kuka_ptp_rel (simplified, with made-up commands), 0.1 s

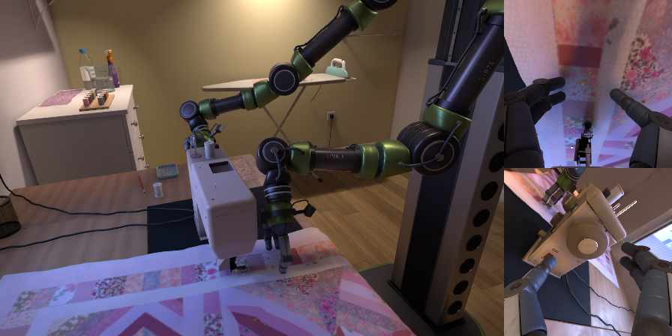R joints 20 42 35 41 -107 -77, 660 -211 150, 21 97 -15, 58 0 82, 96, tips 0 -57 145, 12 56 147, -12 56 147. L joints -17 15 80 -40 -99 -84, 555 151 24, 3 -1 -100, 11 99 -1, 63, tips 0 41 140, 12 -40 141, -12 -39 141. Torso joints 621. Camera 771 706 515, -26 -88 -40, -95 30 -4

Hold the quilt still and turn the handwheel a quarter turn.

R: PTP_REL {A1 -0.69, A2 -0.75, A3 1.33, A4 0.41, A5 0.03, A6 0.93}
R: GRIP(96.2)
L: PTP_REL {A1 -0.14, A2 0.23, A3 -0.74, A4 -0.26, A5 0.06, A6 0.20}
L: GRIP(63.8)
